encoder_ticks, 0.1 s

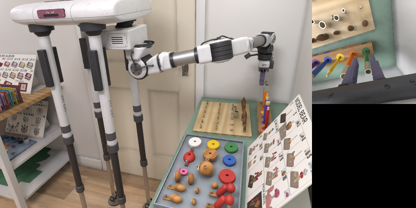R joints 6 103 -97 71 -76 87 -115, 783 309 170, 0 1 -100, 2 100 1, 28. Torso joints 643. Base. Camera 685 -1002 615, -33 85 -41, 94 33 -6
2115,3217,945,2856,1187,3040,743,28,643,0,0,2048

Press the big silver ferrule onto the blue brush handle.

2176,3228,931,2995,1190,2994,853,31,643,0,0,2048
